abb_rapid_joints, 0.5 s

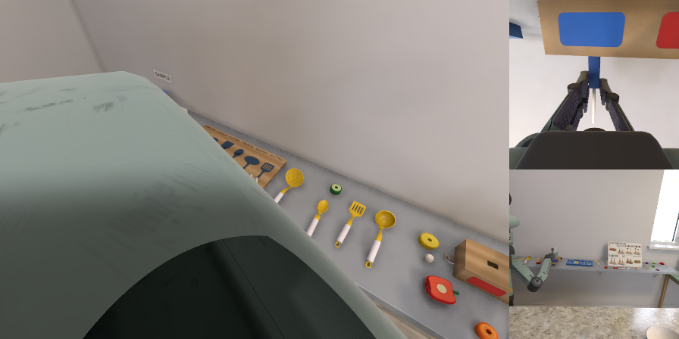R joints 101 53 -90 126 -129 29 6, 775 -141 93, 95 26 -14, -27 96 -3, 17. Torso joints 618. Base. Camera 202 67 550, 40 59 -70, 83 -56 0
MoveAbsJ [101.0,53.1,-90.1,125.9,-129.2,29.0,5.8], vmax, fine, tool0;
g_MoveTo 17.1;
Set_torso [617.5];
Set_base [0.0,0.0,0.0];

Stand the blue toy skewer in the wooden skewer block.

MoveAbsJ [102.2,52.2,-92.1,125.2,-129.2,26.5,4.9], vmax, fine, tool0;
g_MoveTo 0.0;
Set_torso [618.4];
Set_base [0.1,-0.1,0.0];
